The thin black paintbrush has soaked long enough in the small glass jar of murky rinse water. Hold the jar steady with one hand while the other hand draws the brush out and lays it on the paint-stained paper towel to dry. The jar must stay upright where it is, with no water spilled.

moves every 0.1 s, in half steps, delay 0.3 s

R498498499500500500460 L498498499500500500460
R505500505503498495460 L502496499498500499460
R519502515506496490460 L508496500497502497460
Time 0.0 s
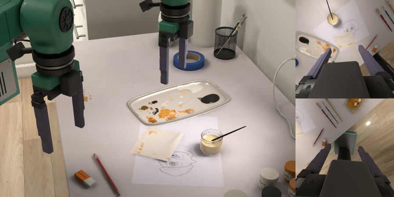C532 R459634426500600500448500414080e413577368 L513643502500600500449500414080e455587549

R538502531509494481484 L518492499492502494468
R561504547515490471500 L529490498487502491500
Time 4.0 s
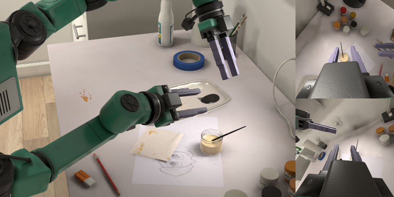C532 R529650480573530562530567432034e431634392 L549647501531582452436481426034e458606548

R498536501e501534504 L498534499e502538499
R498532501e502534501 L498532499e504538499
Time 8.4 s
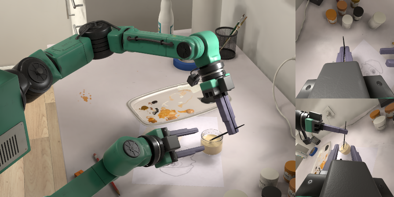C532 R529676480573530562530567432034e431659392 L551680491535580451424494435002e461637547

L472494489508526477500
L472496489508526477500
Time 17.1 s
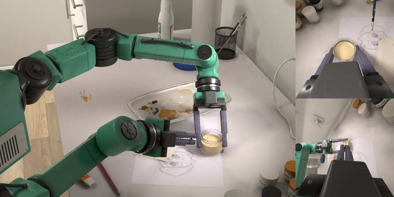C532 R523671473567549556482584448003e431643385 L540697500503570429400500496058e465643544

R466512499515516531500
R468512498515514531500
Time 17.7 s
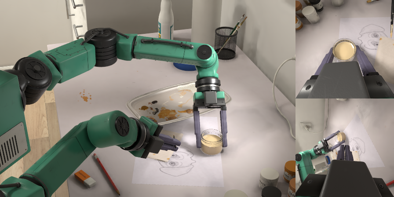C532 R512675473556562554444577469003e430643383 L540697500503570429400500496058e465643544

R483518521514514529500
R484518523514514529500
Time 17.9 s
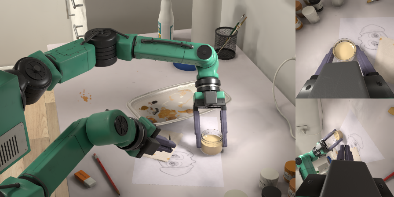C532 R510677475552566554434572476003e431643384 L540697500503570429400500496058e465643544

R482518526514514529500e511502526
R484518525514514529500
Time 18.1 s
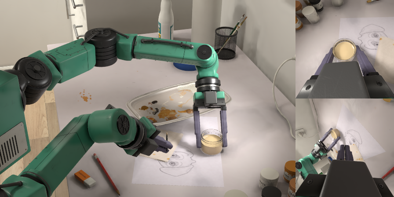C532 R509679477547568556426565484003e432645386 L540697500503570429400500496058e465643544

R484518525514514529500
R484518525515514531500
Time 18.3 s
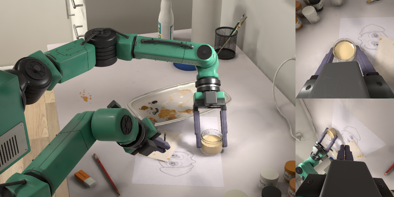C532 R507681479544570556420559489003e433645388 L540697500503570429400500496058e465643544

R484518525513514530500
R485516527513514530500
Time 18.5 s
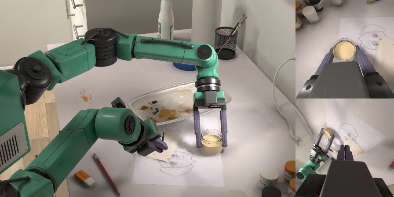C532 R506684483537572559412547498003e433646391 L540697500503570429400500496058e465643544

R484516525514516529500
R484516525514516529500
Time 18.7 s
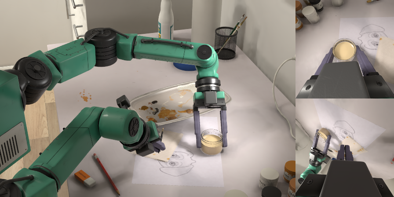C532 R504686485533573560408539503003e434648394 L540697500503570429400500496058e465643544

R484518525514514529500
R486518523514514527500
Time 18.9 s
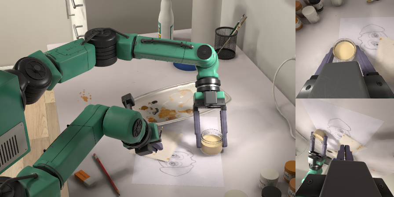C532 R503688488527573563404525513003e435649396 L540697500503570429400500496058e465643544

R487518520513512525500
R488518516509508518500
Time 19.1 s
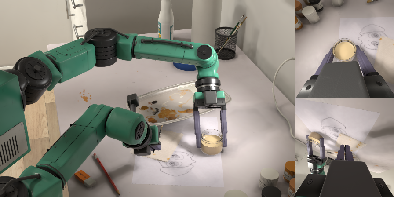C532 R502690491524573564403516517003e435651399 L540697500503570429400500496058e465643544

R493522510505506511500
R495524505
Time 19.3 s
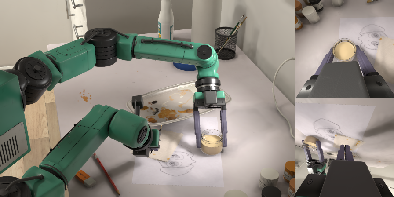C532 R500692493520572567403506522003e435653400 L540697500503570429400500496058e465643544

R496522501
R498518499
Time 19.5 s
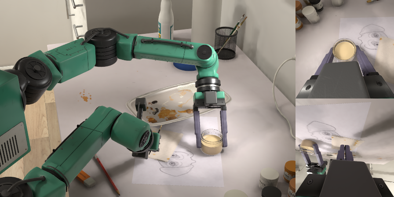C532 R500694494518571568403501525003e435654402 L540697500503570429400500496058e465643544

R498512499500500500500
hold
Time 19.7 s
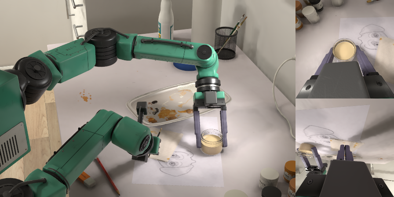C532 R500697495518571568403500525003e435656402 L540697500503570429400500496058e465643544

hold
hold
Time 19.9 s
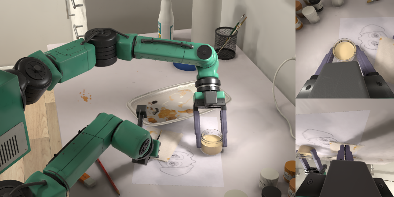C532 R500699495518571568403500525003e434657402 L540697500503570429400500496058e465643544

R498498499500500500511 L498498499500500500522
Re502492501
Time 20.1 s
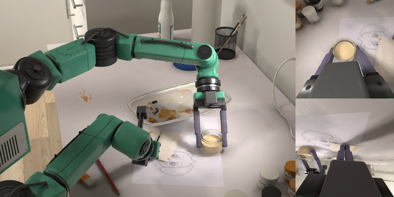C532 R500699495518571568403500525003e434657402 L540697500503570429400500496058e465643544

hold
hold
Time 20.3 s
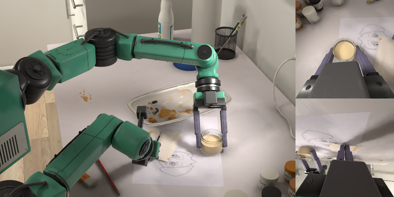C532 R500699494517571568403500525014e434657402 L540697500503570429400500496062e465643544

R498494499 L497492505
R498488499 L497484511
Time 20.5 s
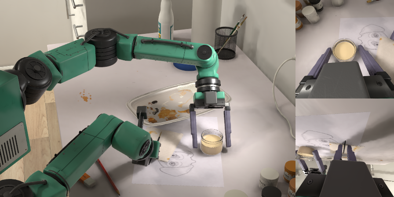C532 R500699494518571568403500525014e435656402 L540697500503570429400500496080e465643544

R496476499 L496470522
R495462497 L495456535
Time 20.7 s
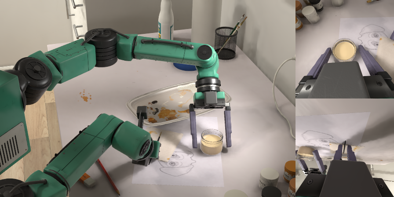C532 R500699494518571568403500525014e435655402 L540697500503570429400500496080e465643544

R495446491 L495440543
R494430485 L495428549
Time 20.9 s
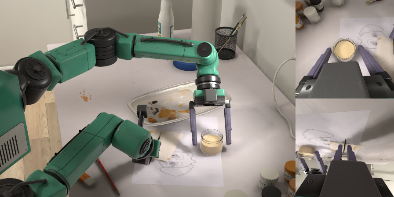C532 R500695494518571568403500525014e435655402 L540693503503570429400500496080e464643544

R493422481500500500540 L495420549
R492420479500500500540 L495418547
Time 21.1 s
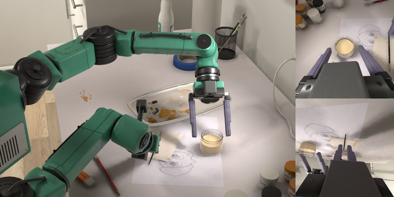C532 R499691494518571568403500525014e435653401 L540688507503570429400500496080e464642545

R493430481500500500540 L495430541
R494450485500500500523 L495450528
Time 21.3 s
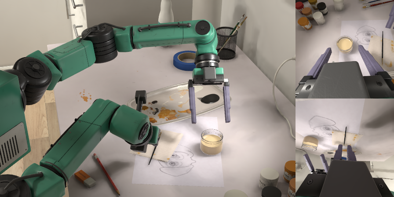C532 R499683492518571568403500525014e435649399 L540680513503570429400500496080e464641545

R496472493 L496472514
R498488499 L497488505
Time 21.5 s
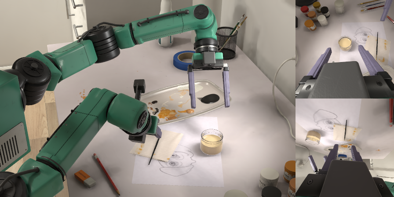C532 R498674489518571568403500525054e435646397 L539671519503570429400500496080e466641543

R496496499
hold
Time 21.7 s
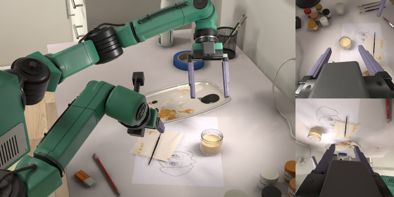C532 R498672489518571568403500525060e435645397 L539669520503570429400500496080e467641542

L495498497
hold
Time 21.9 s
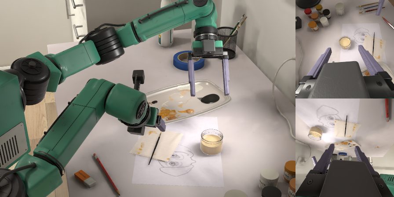C532 R498671489518571568403500525060e435645397 L539669520503570429400500496080e467641542

hold
hold
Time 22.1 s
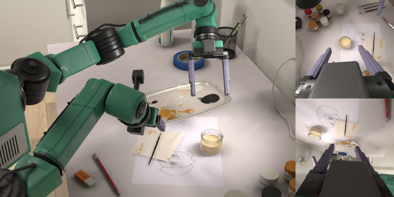C532 R498671489518571568403500525060e435645396 L539669520503570429400500496080e467641542

hold
hold
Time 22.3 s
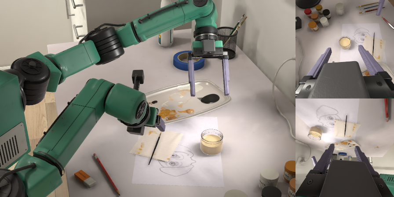C532 R498671489518571568403500525060e435645396 L539669520503570429400500496080e467641542

hold
hold
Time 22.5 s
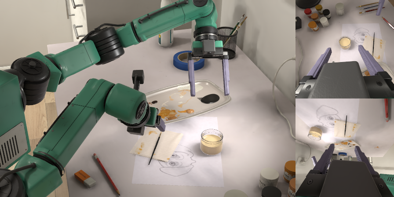C532 R498671489518571568403500525060e435645396 L539669520503570429400500496080e467641542

hold
hold
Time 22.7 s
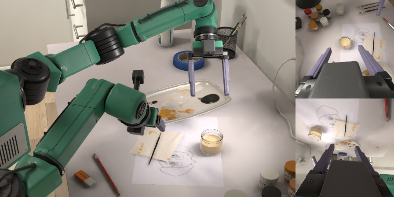C532 R498671489518571568403500525060e435645396 L539669520503570429400500496080e467641542

hold
hold
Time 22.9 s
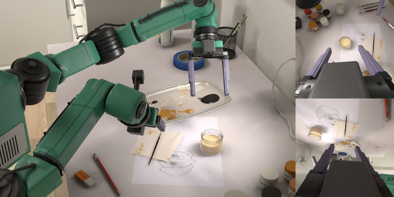C532 R498671489518571568403500525060e435645396 L539669520503570429400500496080e467641542

hold
hold
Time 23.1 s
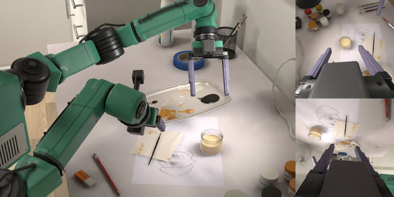C532 R498671489518571568403500525060e435645396 L539669520503570429400500496080e467641542

hold
hold
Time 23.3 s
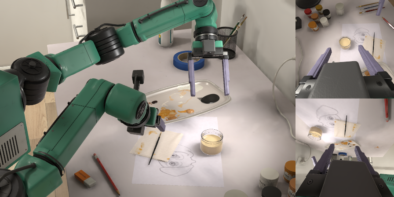C532 R498671489518571568403500525060e435645396 L539669520503570429400500496080e467641542

hold
hold
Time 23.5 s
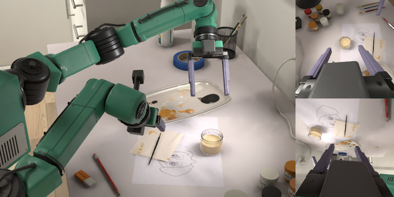C532 R498671489518571568403500525060e435645396 L539669520503570429400500496080e467641542

done
